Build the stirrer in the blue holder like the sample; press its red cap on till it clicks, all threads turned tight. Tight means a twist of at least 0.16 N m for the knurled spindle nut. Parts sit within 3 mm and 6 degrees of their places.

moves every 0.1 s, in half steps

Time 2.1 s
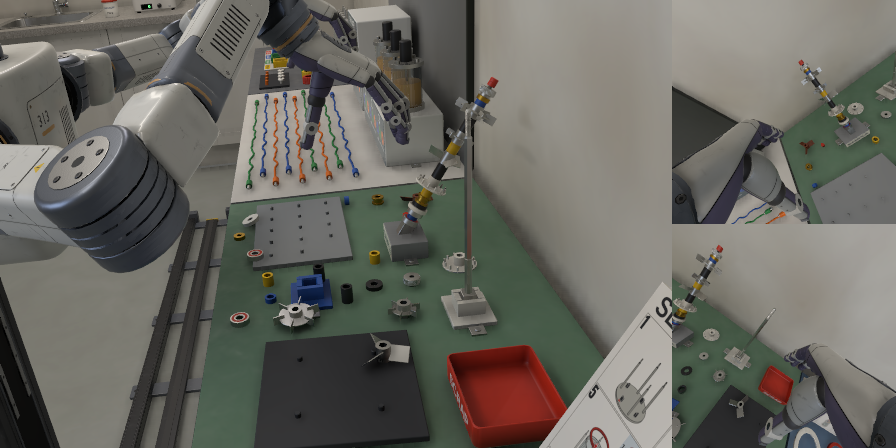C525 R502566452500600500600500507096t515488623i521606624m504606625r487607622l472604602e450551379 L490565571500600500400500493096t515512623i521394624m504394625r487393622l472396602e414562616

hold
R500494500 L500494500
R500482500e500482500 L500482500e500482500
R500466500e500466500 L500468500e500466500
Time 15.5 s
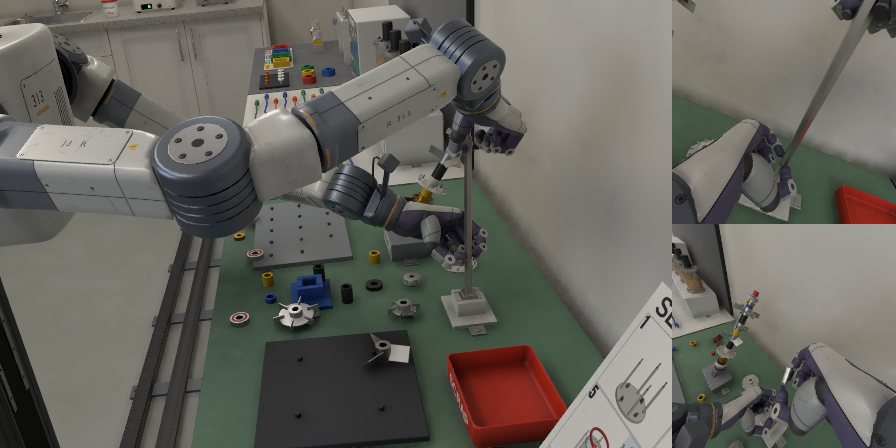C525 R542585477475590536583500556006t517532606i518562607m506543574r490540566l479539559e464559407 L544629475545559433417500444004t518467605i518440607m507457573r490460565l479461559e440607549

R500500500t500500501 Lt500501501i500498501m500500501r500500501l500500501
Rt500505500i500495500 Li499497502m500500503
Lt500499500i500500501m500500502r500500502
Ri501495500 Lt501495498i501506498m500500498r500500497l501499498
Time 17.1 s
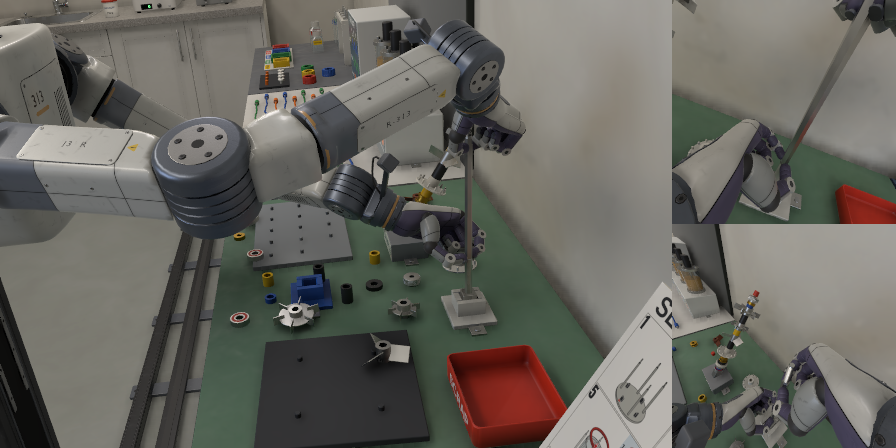C525 R542585477475590537583500556000t517535606i519556608m507543566r490540559l479540553e464559407 L543629475545559433417500444001t518465606i519443607m507456564r490459557l478458552e440607549

R500486500 L502486501
R500474500 L502474501
R500464500m500501499r499501499l500501499 L500464500m500499499r499498499
R498458499 L500460500
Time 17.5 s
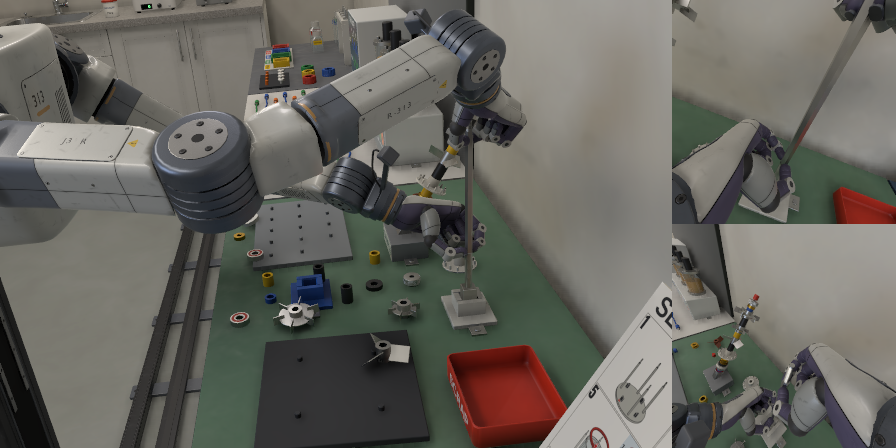C525 R543581477475590537583500556000t518535606i518556608m507544564r490541557l478541552e464557408 L543625475545559433417500444001t517466606i519443607m507455563r490458556l478458551e440606550

R498458499 L500458500
R493458502m500501499r500502499 L493460502
R481458507 L481460507e503494522
R460466512498500499500 L463468511498500499500e491504533
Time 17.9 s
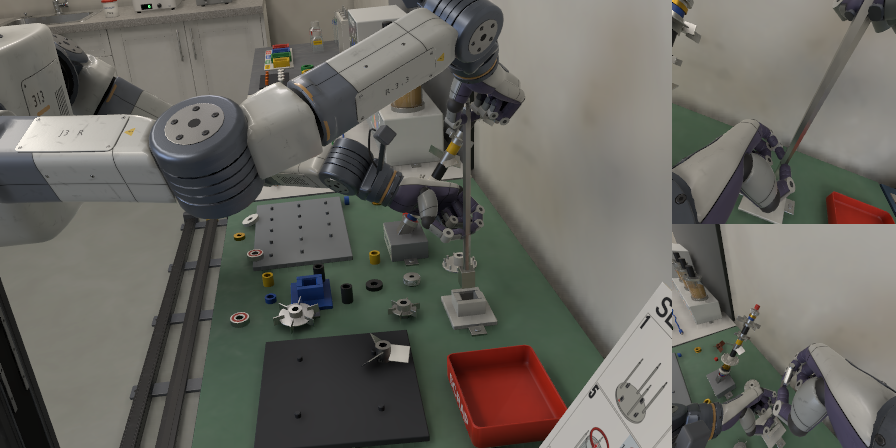C525 R541573477475590537583500556000t518535606i518556608m507545562r490543556l478541551e464553408 L542617476545559433417500444001t517466606i519443607m507455562r490457556l478458551e441604552

R439478520 L441480519499500497500e477518545
R422490527499500497500 L426490522
R410496530499500497500e480508445 L417498528499500497500
R408498531497498497500e482498452 L414500527497500497500
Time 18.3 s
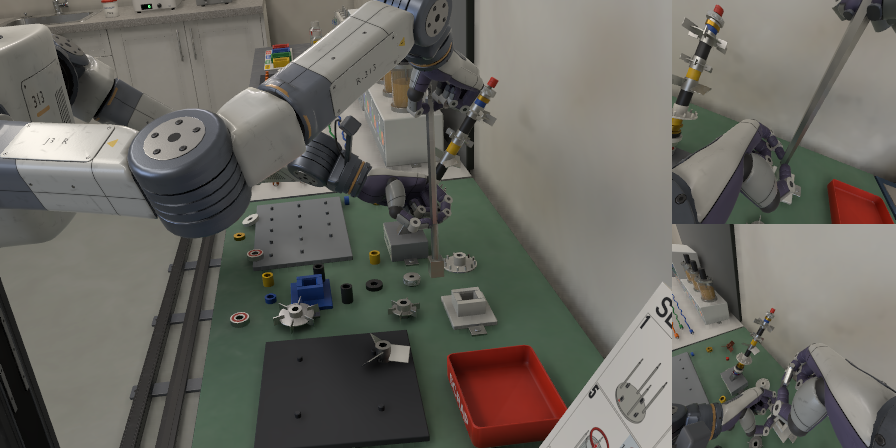C525 R527570482477591536583499555000t518535606i518556608m507545562r490543556l478541551e461554398 L529614480546558433417501444001t517466606i519443607m507455562r490457556l478458551e435609561

R408500531 L411500528497502497500
R408498531498500499500 L411500528497502497500
R408498531498500499500 L413500529e448522550
R408500531496500499500 L412500526496500499500e449518549
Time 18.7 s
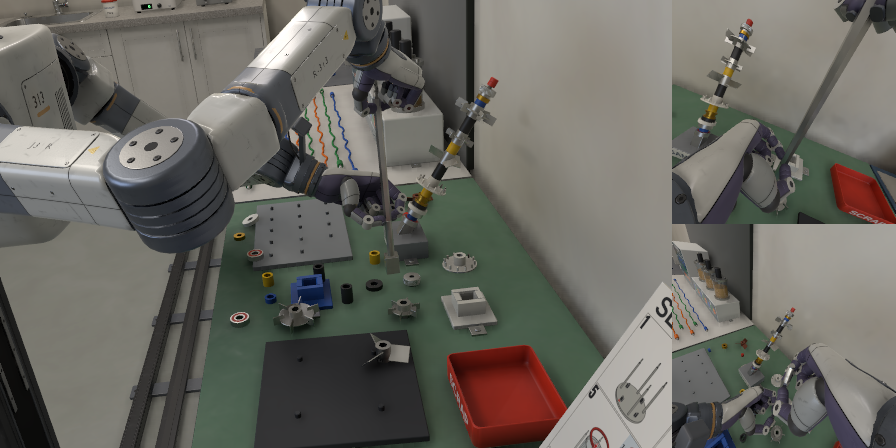C525 R509570489479592534583499556000t518535606i519556608m507545562r490543556l478541551e458554391 L512614486547555431417502444001t517466606i519443607m507455562r490457556l478458551e425615571

R410498532 L414500527497500497500e447516546
R408500531498500499500 L411502528e442516544
R408498531499498497500 L413500529499500497500e442512544
R410498530497498497500 L416500527497500497500e440510542
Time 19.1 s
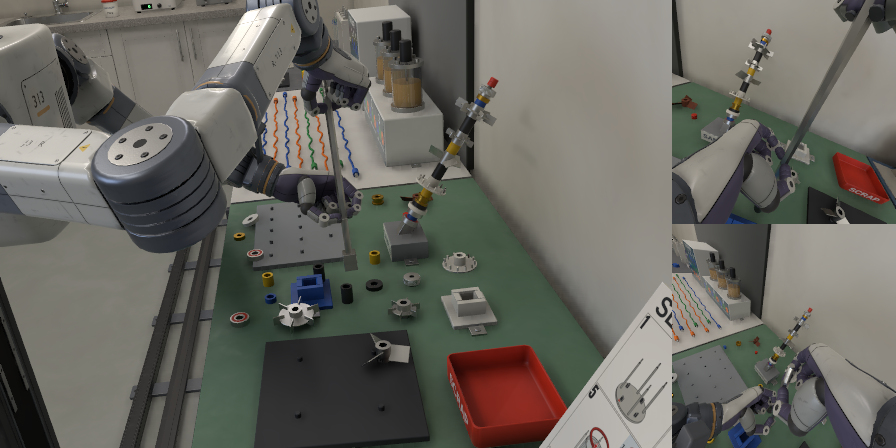C525 R491570495480592533583498556000t518535606i519556608m507545562r490543556l478541551e457552389 L494614491548554431417502444001t517466606i519443607m507455562r490457556l478458551e414618580

R415500529 L419502524e441508540
R427506525498500499500 L430508522
R446516518 L448516517
R469524511 L470524509
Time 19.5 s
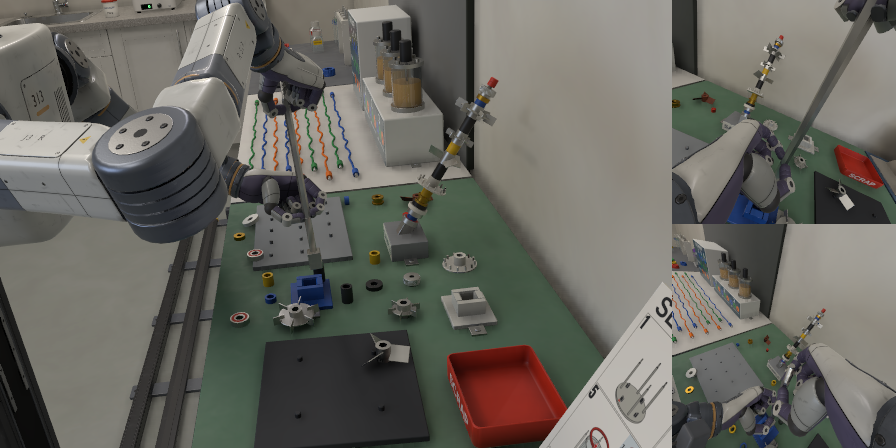C525 R477572500482593532583497556000t518535606i519556608m507545562r490543556l478541551e458551390 L480616496549552430417502444001t517466606i519443607m507455562r490457556l478458551e403619586

R486526504 L487528502
R496520501 L496522501498502499500
R500510500
L499504502500500500500
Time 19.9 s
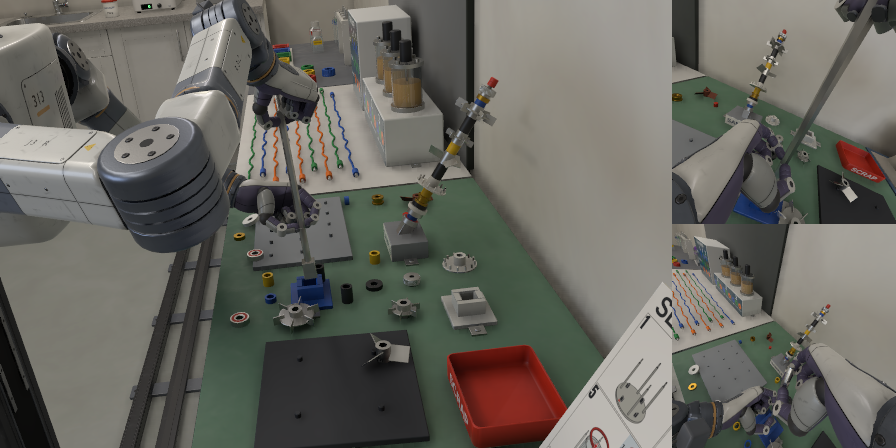C525 R475576500481593532583498556000t518535606i519556608m507545562r490543556l478541551e458553390 L479620496548552429417502444001t517466606i519443607m507455562r490457556l478458551e399620588

L500500500
hold
hold
R498502499 L500504500
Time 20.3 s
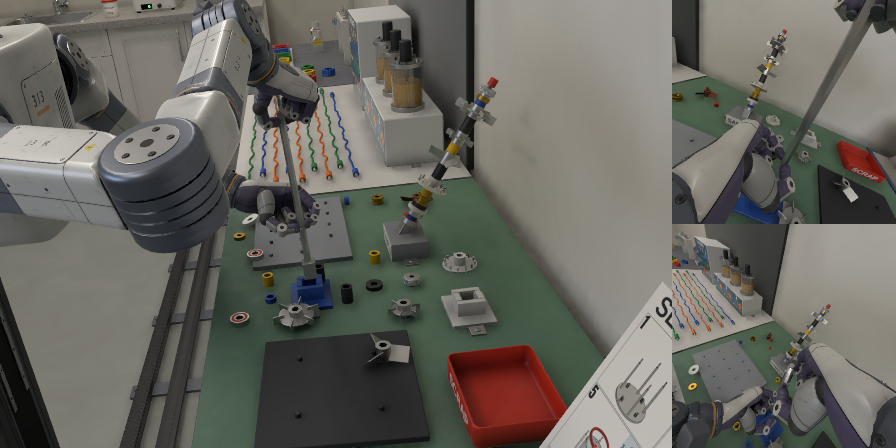C525 R475576500481593532583498556000t518535606i519556608m507545562r490543556l478541551e458553390 L479620496549552430417502444001t517466606i519443607m507455562r490457556l478458551e399620587

R498506499498500499500 L500508500
R498510499 L498512499
R498510499 L498512499
R498508499 L498510499
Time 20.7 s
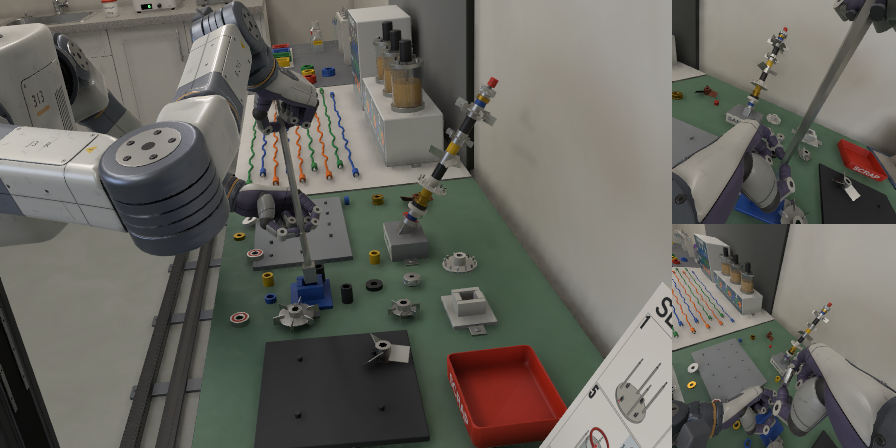C525 R475578500482593531583498556000t518535606i518556608m507545562r490543556l478541551e458554390 L479622496549552430417502444001t517466606i519443607m507455562r490457556l478458551e398621587

R497506501 L497508501
R495504503 L495506503
R494502504 L494504504
R494502504 L494502504
